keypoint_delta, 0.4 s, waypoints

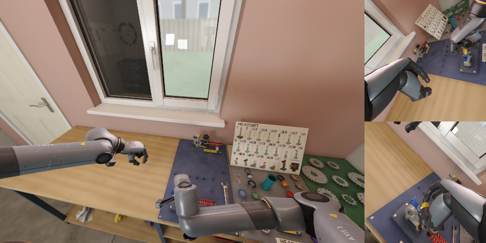R -14 599 277, -2 100 2, -7 -3 100, 4, tips 18 31 107, 25 59 109, 6 44 68, -13 42 60. L -202 496 366, 1 100 0, -78 1 -62, 3, tips 17 -32 123, 25 -60 125, 6 -44 75, -13 -40 66. Base. Camera 728, 0 58 81, 100 0 0

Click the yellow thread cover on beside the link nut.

R500508500499499504500499495t501503499i500497498m500500500r500500500 L500500500496500498504500503t500500500i500500500m500500500r500500500 B500500500
